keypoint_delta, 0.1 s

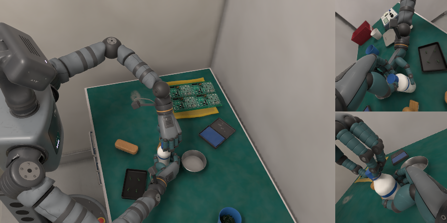R 56 1083 668, -28 34 90, 95 -1 30, 42, tips 15 17 124, 21 73 126, 4 75 125, -13 76 121, -28 71 109. L 53 1001 664, 0 100 0, -36 0 93, 19, tips 16 -30 124, 22 -64 125, 4 -65 125, -12 -61 122, -27 -63 109. Camera 1143, 5 77 64, 100 -7 0

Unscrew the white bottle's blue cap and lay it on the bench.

R500500501513501503485501495t499528493i499485497m500489496r501495499l500500500 L500499499502501486501501518t499485496i499508498m500507498r500500500l500500500
